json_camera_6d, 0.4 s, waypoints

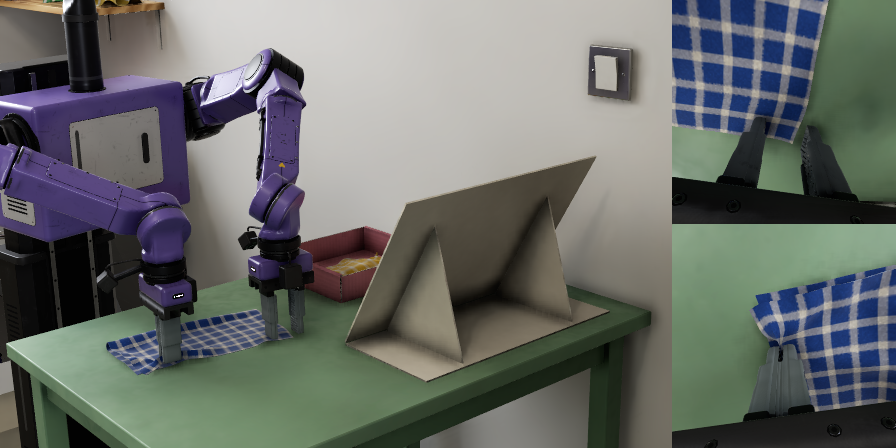R -257 199 1701, 3 96 28, -54 -22 81, 2. L -84 168 1790, 4 97 25, 87 -16 46, 36. Base. Camera 685, -3 -96 -28
{"right": {"position": [-0.257, 0.199, 1.701], "rotation": [-0.844, 0.174, -0.507, -0.535, -0.223, 0.815], "gripper": 0.002}, "left": {"position": [-0.084, 0.168, 1.790], "rotation": [-0.485, -0.200, 0.852, 0.874, -0.159, 0.460], "gripper": 0.036}, "base": [0.000, 0.000, 0.000]}

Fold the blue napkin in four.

{"right": {"position": [-0.257, 0.200, 1.701], "rotation": [-0.840, 0.176, -0.513, -0.542, -0.222, 0.811], "gripper": 0.000}, "left": {"position": [-0.084, 0.170, 1.790], "rotation": [-0.483, -0.199, 0.853, 0.875, -0.158, 0.458], "gripper": 0.028}, "base": [0.000, 0.000, -0.001]}
